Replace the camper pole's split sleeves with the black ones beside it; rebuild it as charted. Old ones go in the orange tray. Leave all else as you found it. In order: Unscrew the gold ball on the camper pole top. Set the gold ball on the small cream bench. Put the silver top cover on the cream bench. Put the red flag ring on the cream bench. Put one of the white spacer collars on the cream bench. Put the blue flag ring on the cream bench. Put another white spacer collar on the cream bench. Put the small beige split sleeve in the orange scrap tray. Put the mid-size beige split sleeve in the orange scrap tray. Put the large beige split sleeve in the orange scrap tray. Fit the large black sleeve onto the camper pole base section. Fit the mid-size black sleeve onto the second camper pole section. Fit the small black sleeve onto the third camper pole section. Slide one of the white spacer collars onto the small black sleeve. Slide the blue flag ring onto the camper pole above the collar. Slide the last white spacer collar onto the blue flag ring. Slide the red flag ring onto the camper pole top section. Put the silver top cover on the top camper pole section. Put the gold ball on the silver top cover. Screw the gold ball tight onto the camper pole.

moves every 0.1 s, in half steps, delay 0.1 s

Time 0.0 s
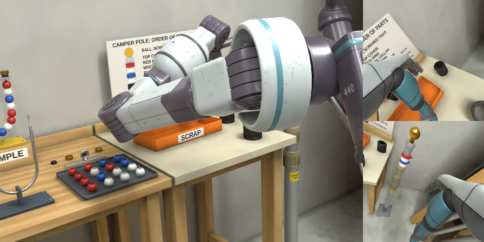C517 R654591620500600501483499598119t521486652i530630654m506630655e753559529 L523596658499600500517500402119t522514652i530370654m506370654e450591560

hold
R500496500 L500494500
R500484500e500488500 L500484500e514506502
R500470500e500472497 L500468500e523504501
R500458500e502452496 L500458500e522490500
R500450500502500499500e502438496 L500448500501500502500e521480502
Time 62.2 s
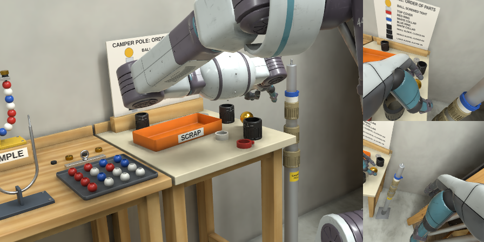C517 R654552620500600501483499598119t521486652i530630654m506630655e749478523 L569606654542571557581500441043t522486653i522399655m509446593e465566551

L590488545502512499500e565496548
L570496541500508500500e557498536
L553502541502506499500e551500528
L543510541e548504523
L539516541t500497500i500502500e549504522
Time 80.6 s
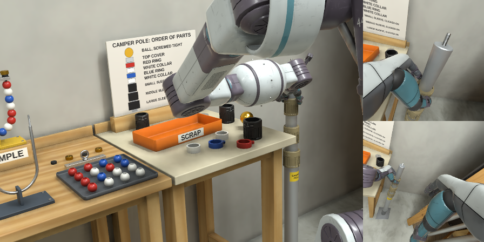C517 R654552620500600501483499598119t521486652i530630654m506630655e749478523 L597614674547570553575500434028t521476653i522409655m509446580e496577563

L500396503e487456524
L500382503e491450526
L500378500e492446527
L500382500e495448528
L500388500t503471493i504529492e498450526
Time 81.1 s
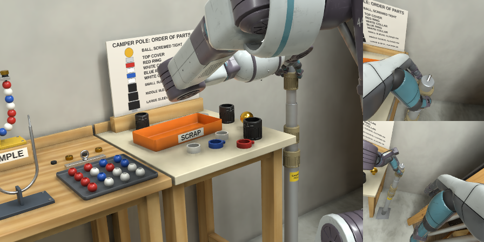C517 R654552620500600501483499598119t521486652i530630654m506630655e749478523 L597587674547570553575500434029t521476653i522408655m509444579e493565569

L501398502e500454522
L496410501e498456518
L474426498e480464509
L446442499e457474494
L410476500e429490471
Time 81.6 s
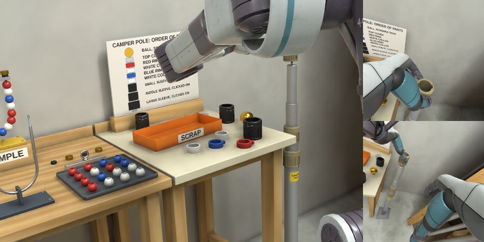C517 R655552620500600501483499598119t521486652i530630654m506630655e749479523 L595561673547571553575500434029t522476653i522409654m509444579e491553574

L383508496e408502452
L375540495500498500500e403516438
L380556496e413522434
L386562497500498500500e419522432
L386568494500496500500e425520430
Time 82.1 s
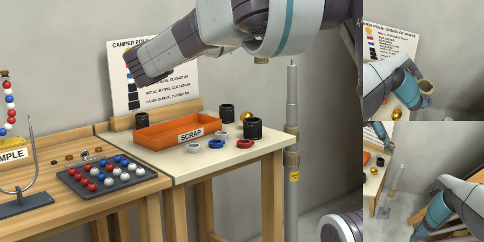C517 R654552620500600501483499598119t521486652i530630654m506630655e749479523 L565565672546571554576500435029t522476653i522409654m509444579e469554561

L386566494500496500500e431514429
L385564495500496500500e435510428
L383566496502496499500e439508430
L385570495500496500500e445508431
L386566497500496500500e452506434
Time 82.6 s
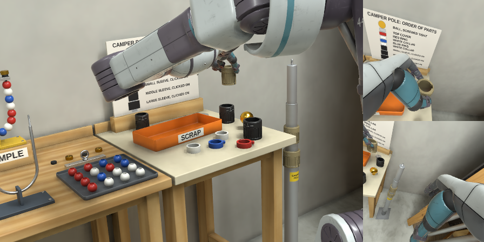C517 R654552620500600501483499598119t521486652i530630654m506630655e749479523 L534583671544571555578500437029t522476653i522409654m509444579e450558541

L390564496500496500500e458502439
L411570494500496500500e470508450
L436570496e485514464
L462572497t503470492i505530492e497522478
L480572499e505528487
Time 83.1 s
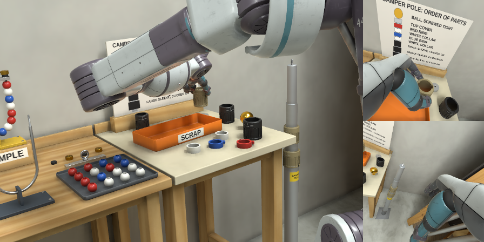C517 R654552620500600501483499598119t521486652i530630654m506630655e749479523 L508602669543571556580500440029t522476653i522409654m509444579e441560527

L493576500e513532494
L498568501e517528496
L502554499e515524497
L499534498e509516499
L499526498e506512498
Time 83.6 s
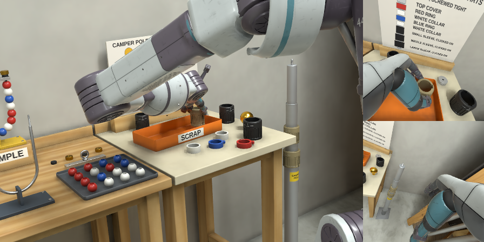C517 R654552620500600501483499598119t521486652i530630654m506630655e749478523 L505620670543571556580500440029t522476653i522408655m509444579e444567525

L500518500e504508499
L500510500
L502506499
hold
hold
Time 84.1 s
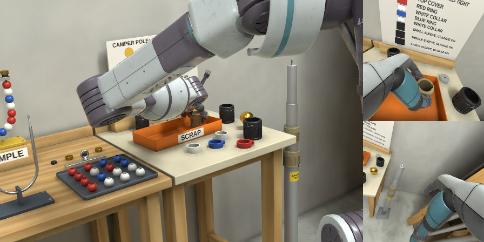C517 R654552620500600501483499598119t521486652i530630654m506630655e749479523 L505624669542571557580500440029t523476653i523408655m509444579e445569524

L502504499t501485497i502515497
L502502499t499500500i500501500
Lt500501500i500499500
hold
Lt500501500i499500500
hold
Lt500505500i500496500m500500501
L500496500t499509500i500492500m500501506
L495478493t499510500i500489500m500500507
L490458485t499501500i499499500m500500507
